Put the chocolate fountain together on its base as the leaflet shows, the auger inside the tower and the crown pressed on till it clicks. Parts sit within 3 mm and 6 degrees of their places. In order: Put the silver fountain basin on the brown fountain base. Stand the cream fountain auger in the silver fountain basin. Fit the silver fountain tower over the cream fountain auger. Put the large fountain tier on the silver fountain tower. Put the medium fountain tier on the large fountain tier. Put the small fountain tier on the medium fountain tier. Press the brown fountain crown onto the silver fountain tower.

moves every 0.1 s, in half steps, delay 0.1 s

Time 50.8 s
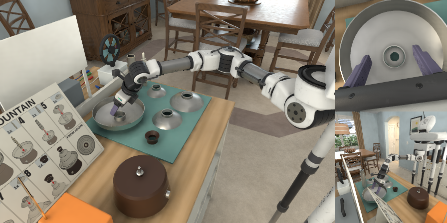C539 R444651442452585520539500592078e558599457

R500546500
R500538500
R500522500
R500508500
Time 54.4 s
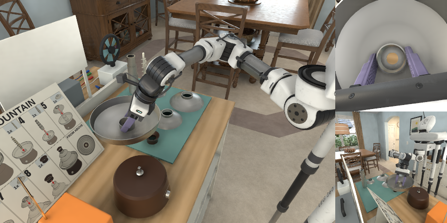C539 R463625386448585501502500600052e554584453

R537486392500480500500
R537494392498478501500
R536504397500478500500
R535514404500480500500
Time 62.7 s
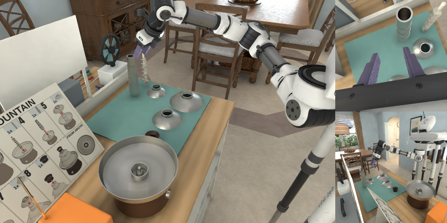C539 R469600470457585531558501581045e580577462

R494502618501526502500
R494508618501524502500
R496516618502524499500
R494530612502524499500
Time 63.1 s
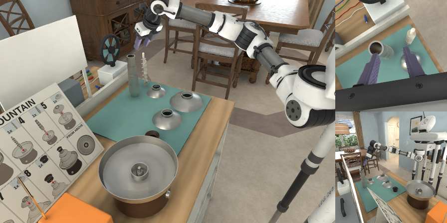C539 R468600494462585538572501570045e576577461

R495540603503522501500
R496548573501514502500
R497548541501508502500
R498532513
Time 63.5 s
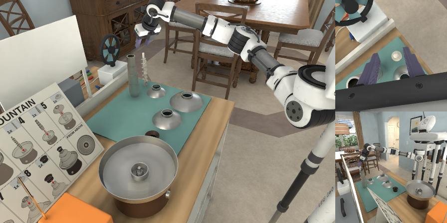C539 R468609513468585542580501560045e570580459

R499514503
hold
hold
hold
R501518502
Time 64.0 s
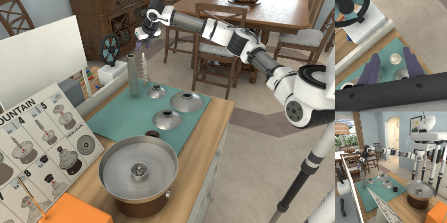C539 R467612514467584543581501559045e570582460

R503538503
R503550503
R503544501
R500526500
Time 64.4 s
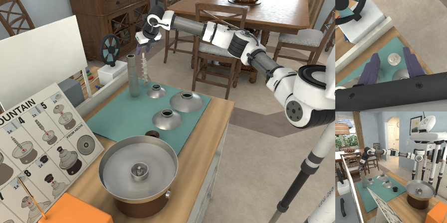C539 R468618514468584543581501559045e571585461

hold
hold
R500500500500502500460
R500500500500502500460
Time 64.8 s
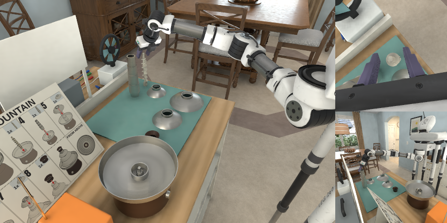C539 R468621514467584543581501559045e571587461

R500500500502500499460
hold
hold
R500500500498500501471
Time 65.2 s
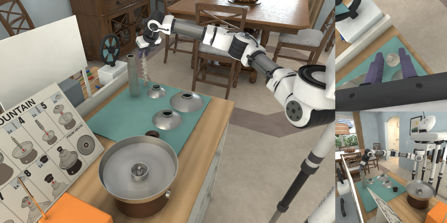C539 R468621514468584544581500559029e571587461

hold
hold
hold
hold
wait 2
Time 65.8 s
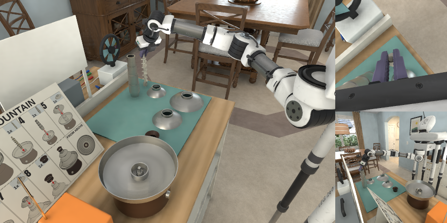C539 R468621514468584543581501559010e571587461

R500476500
R499450498
R501428496
R501422489500498500500
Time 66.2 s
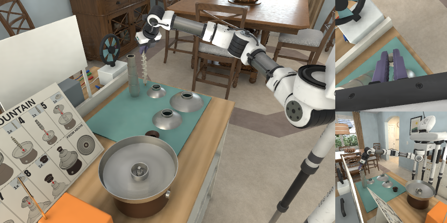C539 R468615514468584543581501559010e571585461

R508422468500490500500
R511424439502482499500
R516434416502476499500
R516446399499474498500e542486507
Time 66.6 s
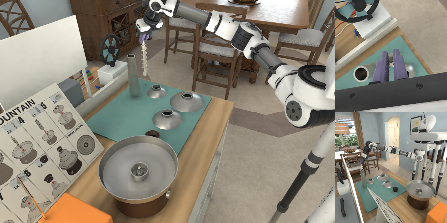C539 R469599506464584541576500565010e573577460

R516458393499472498500e541492507
R515464391499470498500
R515468389499468498500
R514470385498466501500
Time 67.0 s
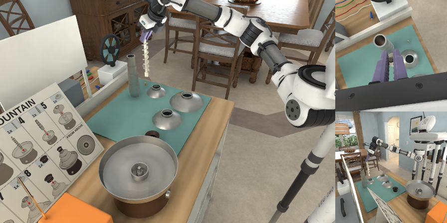C539 R473590484457584533561500579010e581574461

R511476384498466501500
R511478384497466499500
R510480382499466498500
R510480382500466500500
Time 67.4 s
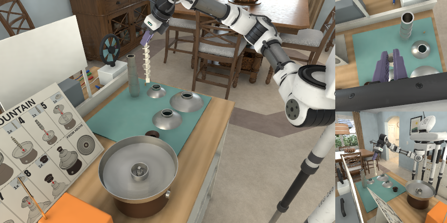C539 R475585461451584522541500591010e585573461

R508484381500466500500
R506486382497466499500
R505486380499466498500
R505488380500464500500
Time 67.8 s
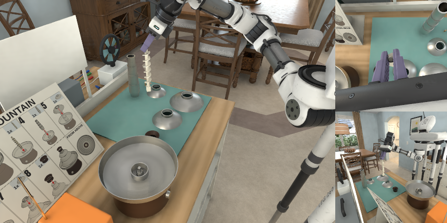C539 R477582437447584510519500598010e584571461

R505490380500464500500e466502493
R503492380498464501500
R501492381499466498500
R501494381500464500500
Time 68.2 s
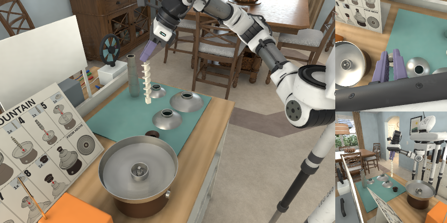C539 R478579412446584496494500600010e577571459

R501496381500464500500
R500500382498464501500
R497502380497464499500
R495504381500464500500e432502468
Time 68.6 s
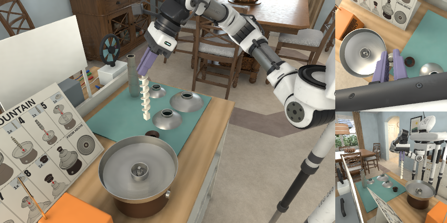C539 R478579388449584483469500595010e567569455

R495508381500464500500
R494514384500464500500
R491524389498464501500
R490532398498466501500
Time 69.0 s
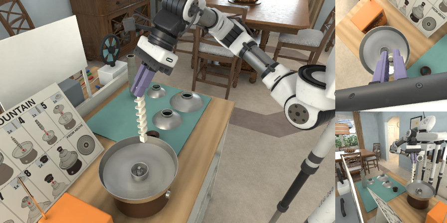C539 R477581364455585471446500584010e553569447

R491540425500476500500
R495540455500486500500
R500526481
R501510496
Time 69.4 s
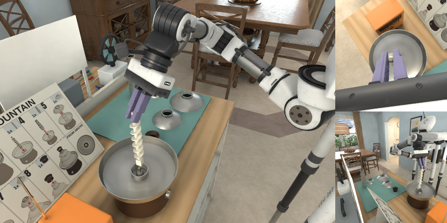C539 R475589350460584464434500575010e543572442

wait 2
R498502501
R496504499
R496508499
R497510499
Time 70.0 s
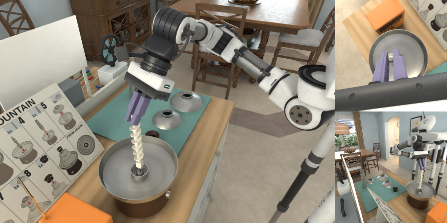C539 R475590350460584464434501575010e543573442

R498510501
R500508500
R500506500
R500504500
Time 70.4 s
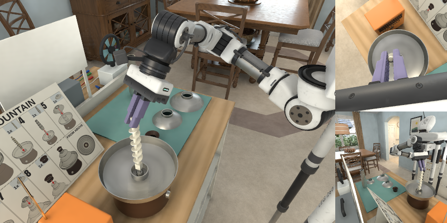C539 R474591350460584464434501575010e543574442

R500504500
R500506500
R500506500
R500508500
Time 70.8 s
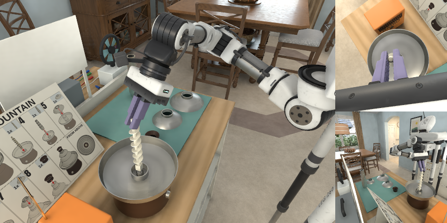C539 R474592350460584464434500575010e543574442

R500510500
R500512500
R500512500
R500512500
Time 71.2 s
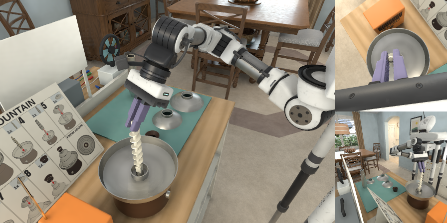C539 R474594350460584464434500575010e543575442

R500512500
hold
R500500500
hold
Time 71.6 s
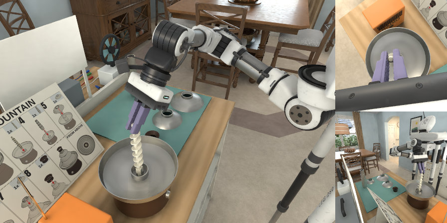C539 R475596350460584464434500575010e543576443

hold
hold
hold
hold
R500500500500500500535
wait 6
